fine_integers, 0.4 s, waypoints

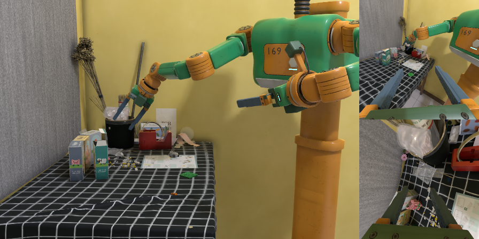R 341 -511 127, 30 -54 -79, -71 43 -56, 55. L 366 99 273, -29 -94 -20, -94 23 25, 80. Camera 1075 654 378, -64 -75 -18, -76 65 0
34094,-51126,12654,-13141,26374,-10083,5476,36607,9914,27326,12738,-13216,7224,8000

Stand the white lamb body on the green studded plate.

34789,-51328,9655,-20795,23232,-9579,5475,36612,9892,27352,12728,-13220,7236,8000
